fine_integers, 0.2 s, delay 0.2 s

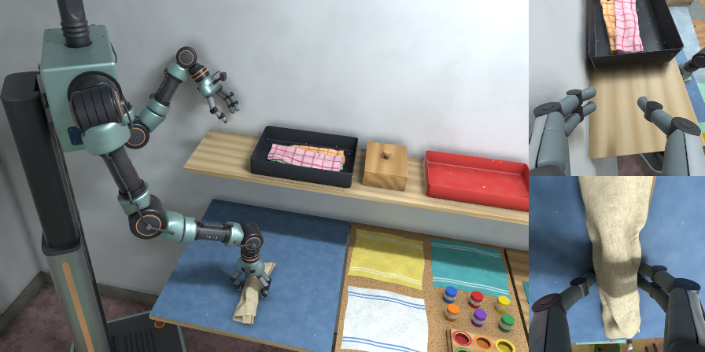R 435 -289 797, 2 -2 -100, 84 -54 3, 58, tips 0 -39 145, 12 36 146, -12 36 146. L 488 133 1228, 49 -37 -79, -66 -75 -5, 58, tips 0 38 146, 12 -37 147, -12 -37 147. Base. Camera 100 -1293 1975, 29 77 -56, 94 -33 2
43469,-28922,79709,27394,14887,157,5756,0,-3875,14537,1152,3620,14642,-1152,3563,14603,48835,13305,122835,26217,-10095,9306,5771,0,3790,14567,1152,-3671,14662,-1152,-3711,14651,0,0,0

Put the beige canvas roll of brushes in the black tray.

43479,-28936,79610,27367,14875,177,5653,0,-3820,14571,1151,3613,14705,-1152,3566,14666,48874,13280,122833,26214,-10092,9299,5779,0,3742,14570,1151,-3708,14666,-1152,-3617,14575,-11,6,2
